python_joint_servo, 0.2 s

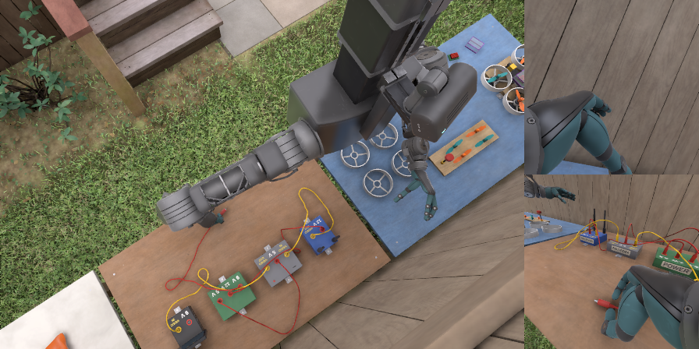R joints -18 97 -93 92 50 62 27, -18 -507 28, -15 43 -89, 95 30 -2, 10, tips 18 29 106, 17 65 108, 6 44 74, -10 40 66. L joints -42 29 -15 134 -49 -4 119, 351 98 191, 44 -80 -40, -89 -32 -34, 96, tips 15 12 123, 21 -106 124, 4 -106 125, -13 -107 122. Torso joints 440. Base. Camera 333 -471 1530, -25 13 -96, 50 87 -2
right.servo_j([-0.315, 1.685, -1.625, 1.602, 0.879, 1.091, 0.468])
right.gripper.move(0.010)
right.move_thumb(0.018, 0.029, 0.106)
right.move_index(0.017, 0.065, 0.108)
right.move_middle(0.006, 0.044, 0.074)
right.move_ring(-0.010, 0.040, 0.066)
left.servo_j([-0.726, 0.508, -0.265, 2.334, -0.858, -0.063, 2.072])
left.gripper.move(0.096)
left.move_thumb(0.015, 0.012, 0.123)
left.move_index(0.021, -0.106, 0.124)
left.move_middle(0.004, -0.106, 0.125)
left.move_ring(-0.013, -0.107, 0.122)
torso.move(0.440)
base.move(0.000, 0.000, 0.000)

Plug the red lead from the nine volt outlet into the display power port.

right.servo_j([-0.313, 1.682, -1.622, 1.607, 0.881, 1.081, 0.464])
right.move_thumb(0.018, 0.028, 0.106)
right.move_ring(-0.010, 0.040, 0.067)
